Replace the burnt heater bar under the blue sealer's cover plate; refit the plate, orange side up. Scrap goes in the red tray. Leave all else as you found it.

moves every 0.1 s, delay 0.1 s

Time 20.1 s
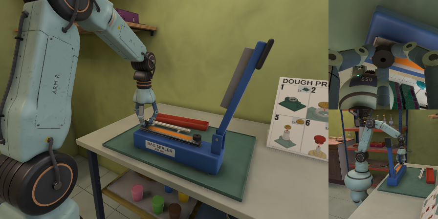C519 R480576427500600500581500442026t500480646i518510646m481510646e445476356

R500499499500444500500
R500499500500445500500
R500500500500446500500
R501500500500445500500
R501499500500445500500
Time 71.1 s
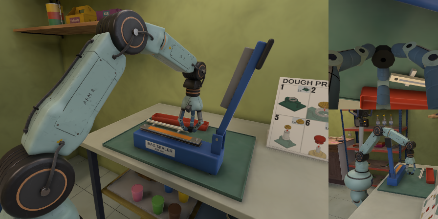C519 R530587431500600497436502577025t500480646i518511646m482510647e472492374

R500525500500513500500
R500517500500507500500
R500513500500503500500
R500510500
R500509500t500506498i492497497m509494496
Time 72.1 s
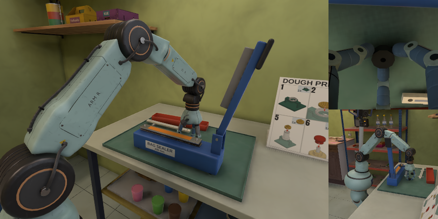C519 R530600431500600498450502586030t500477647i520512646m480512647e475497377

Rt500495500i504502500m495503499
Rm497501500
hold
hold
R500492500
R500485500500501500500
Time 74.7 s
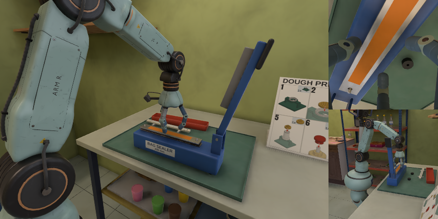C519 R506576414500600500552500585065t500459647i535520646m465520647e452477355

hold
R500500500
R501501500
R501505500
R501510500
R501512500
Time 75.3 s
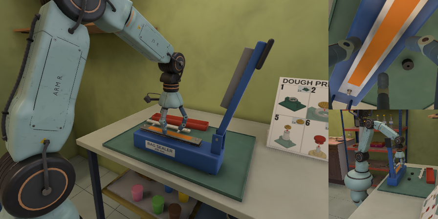C519 R506577414500600500552500586065t500459647i535520646m465520647e452477356

R501511500
R500506500
R500502500
hold
Rt500505500i496498500m505498500
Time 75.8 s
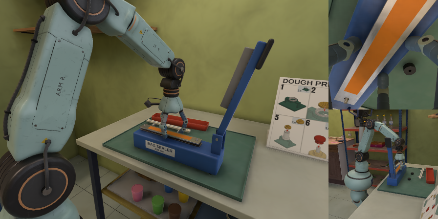C519 R507581414500600500552500586065t500459647i535520646m465520647e454478357

hold
Rt500505500i496498500m505497500
Rt500499500i496498500m504497500
Ri496498500
Rt500501500i499499500m501499500
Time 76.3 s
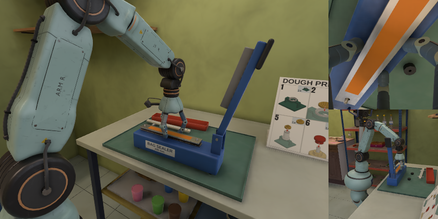C519 R507581414500600500552500586056t500462647i531518646m470517647e454478357

Rt500506499i497498499m505497498
Rt500508498i495497498m507496497
hold
Rt500507499i495496499
Rm505496499
hold
Rm504495499
R500499500
R500496500
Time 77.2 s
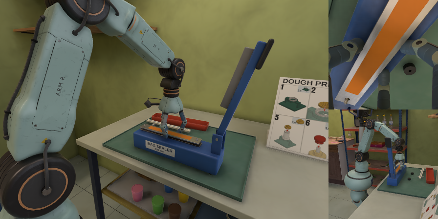C519 R507581414500600500552500586051t500464647i528517646m474516646e454478357

R500491500
R500488500
R500488501
R502486505
R505486512
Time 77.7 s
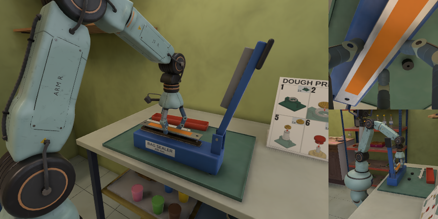C519 R507576415500600500552500586050t500464647i528517646m474516646e453477356

R510492526500500501500
R515499538
R518504543
R517508541t500507498i497495499m503495499
R514519534500500500500
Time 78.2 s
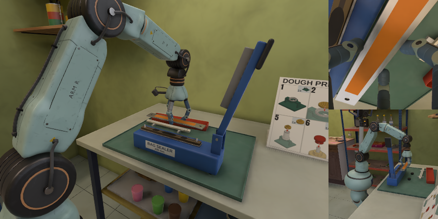C519 R514574432499600499552501586050t500464647i527517646m474516646e460483366

R510531526500501500500
R506538516
R503538506
R500529500
R500519499
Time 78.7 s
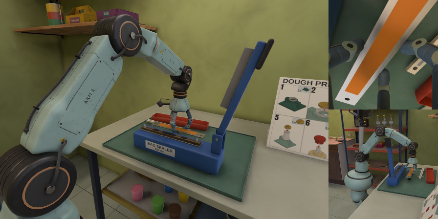C519 R517592442499600499553502585051t500464647i528517646m473516646e468494379

R500509500
hold
hold
hold
R500503500
R500506500i498496499m502495499
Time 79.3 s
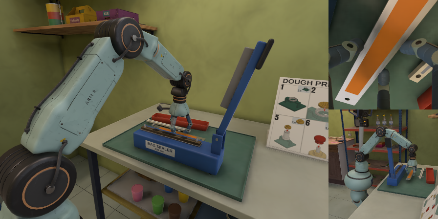C519 R517596442499600499553501585051t500464647i528517646m473516646e469495380

R500507500500501499500
R500507500t500506498i498497499m501496499
R500504500t500502500i499499500m501499500
Rt500499500i501500500m499501500
Rt500497500i503501500m498502500
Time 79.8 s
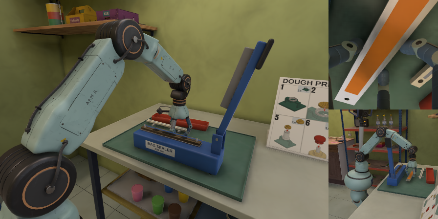C519 R517599442500600499553500585052t500462647i528517646m473517646e469496381

Rt500495500i505502500m496503500
Rt500495500i507503500m492504500
Rt500498500
Rt500501500m496501500
hold
hold
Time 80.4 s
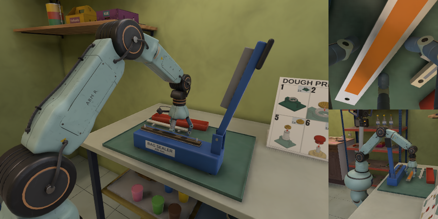C519 R517599442500600499553500585066t500459647i535520646m465520646e469496381

R500492500
R500482499
R500468499
R499457498t500507499i495497500m505497500
R495455489500499500500t500512499i490494500m510494500
R491461478t500505500i496498500m503498500
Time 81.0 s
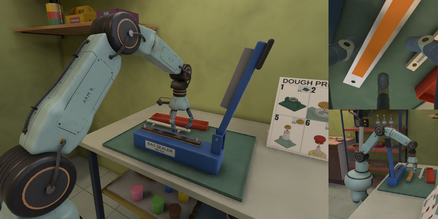C519 R517585442500600500553500585063t500461647i535520646m466520646e467492377

R486475465t500504499i495497499m505497499
R481491455500499501500t500503500i497498500m503498500
R480498453t500502500m503498500
R482501457t500505499i494497499m506496498
R488505471499500500500t500501500i499500500m501500500
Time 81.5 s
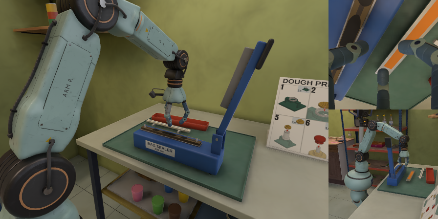C519 R509574422500600501552500586045t500470646i527515646m474515646e456479360

R494509484t500504499i496498499m505498499
R498507494t500500501i499499500m500500501
Rt500499501i501500501m498501501
Ri502501501
Ri502501501
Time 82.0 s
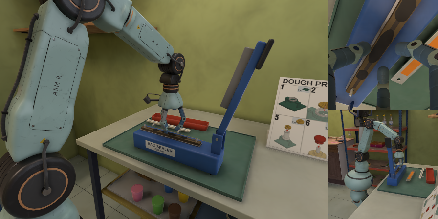C519 R506577413500600500552500586039t500472646i523513646m477514646e452476355

R500501500
R500505500
R500510500
R500512500
R500511500
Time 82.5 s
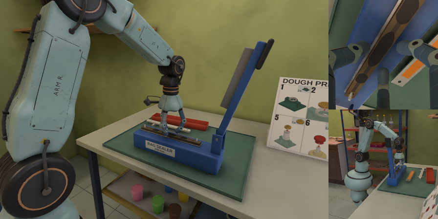C519 R506579413500600500552500586042t500471647i525514647m475515646e453477356

R500507500
hold
hold
Rt500505500i496498500m504498500
hold
Rt500505500i496497500m504498500
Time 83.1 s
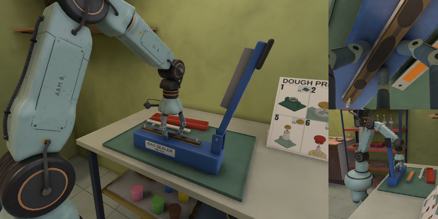C519 R506582413500600500552500586040t500472647i524514647m475514647e453477357

Rt500501500i499499500m501499500
Rt500504499i495497498m505497498
Rt500506498i492495497m507496497
hold
R499500500t500505498m505496498
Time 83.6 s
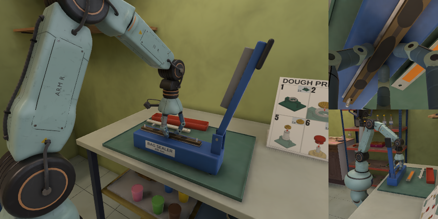C519 R506582413500600500552500586028t500478646i519512646m481512645e453477357

Rt500505498
Ri497495498
Rm503495499
R500499500
R500495500
R500491500
R500488500
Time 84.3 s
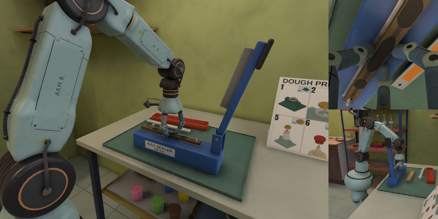C519 R506581413500600500552500586026t500478646i517511645m483511646e453477357

R500487500
R500485500
R501484502t500506498i498495499m501496499
R503487512501499499500
R505490525502498497500
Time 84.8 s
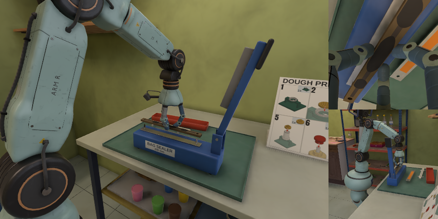C519 R506573414500600500552500586026t500478646i517511646m483511646e451476355

R509496538503498496500
R511500546503498495500
R512502549504498495500
R511501549505498495500t500505498i499496499m500496499
R511501548504498494500
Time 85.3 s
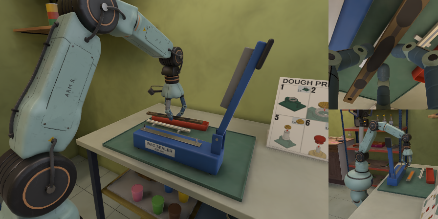C519 R511572437508600506548491587026t500478646i517510646m483510646e456481365

R511501549504498494500i500497499
R511502550505498494500t500506498i499496499
R512502548505498494500m501496499
R512501548504498495500
R512501548504498494500
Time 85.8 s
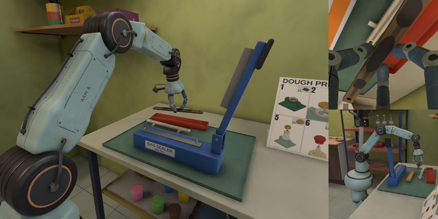C519 R517572464518598513543480588026t500477646i518510646m482510645e462492380

R511505548506497493500
R510510546506497492500
R509520536506497493500
R507530526505498493500
R504528513504498495500
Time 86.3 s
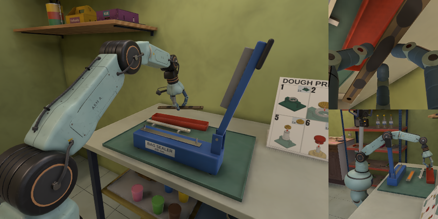C519 R522579487528593523536468588026t500477647i518510646m482510645e466508395

R501521504503499496500
R500509499
R500503499
hold
R500501500
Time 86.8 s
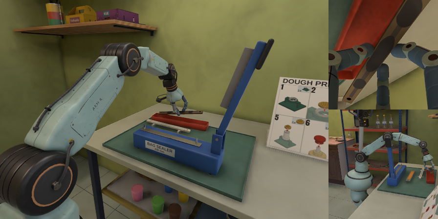C519 R522586490532591526533463587026t500477647i518510646m482510645e465510397

hold
R499504500500499500500
R499508501
R499511502
R499512503499499500500
R500511502
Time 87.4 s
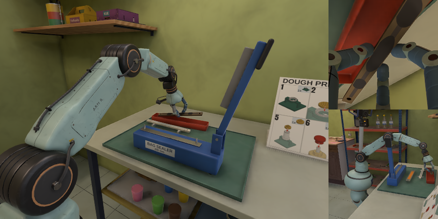C519 R522590490532591527533463587026t500477647i518510646m482510645e465511397

R500510501t500505498i500497499m501497499
Rt500502500i500499500m500499500
R499501501t500499500i501501500m499501500
Rt500497500i503502500m497502500
R500500500t500495499i505502500m495502500
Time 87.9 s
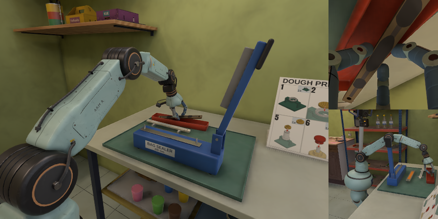C519 R522593491531591526532464588027t500476647i518511646m482510646e466513399

Rt500495500i506503501m494503501
Rt500497500
Rm497502501
Ri502501500
Rm499501500
hold
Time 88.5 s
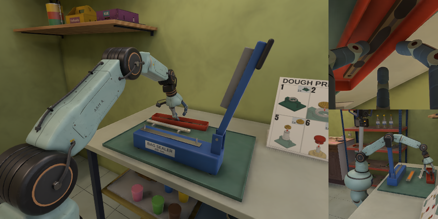C519 R522593491531591526532464588041t500471647i525514646m475514647e466512399

hold
R498494498499501502500
R495488496497502505500
R489485490495503508500
R482487483493504511500
R476492475492505512500
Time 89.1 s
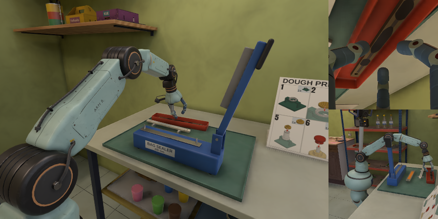C519 R518589487524595520538472588042t500471647i525514646m475514646e466512398

R474500472492505512500
R477507475492505512500
R483514481492505512500
R490517489493504510500
R497515496494503507500
